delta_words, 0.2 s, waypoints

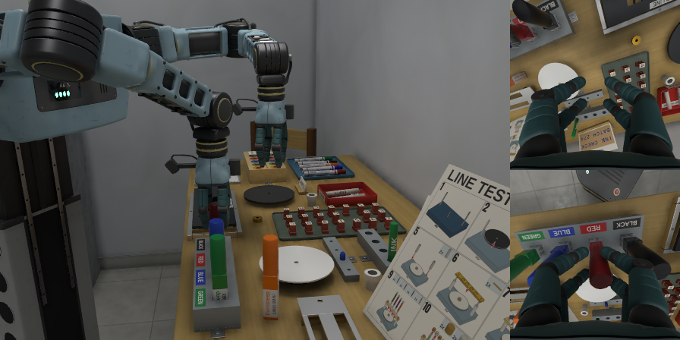R -87 353 840, 0 100 0, 1 0 100, 15, tips 19 -16 130, 19 15 131, -19 13 130, -19 -14 130. L 33 272 989, 0 100 0, 23 0 97, 25, tips 19 21 131, 19 -20 131, -19 -20 131, -19 21 131. Base. Camera 487, -1 29 96, 100 2 0

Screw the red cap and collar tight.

R right 0 ccw 12 open 7t500498500i500504500m500505501r500496500 L right 0 tipaway 0 open 1t500501499i500501500m500501500r500500500 B500500500
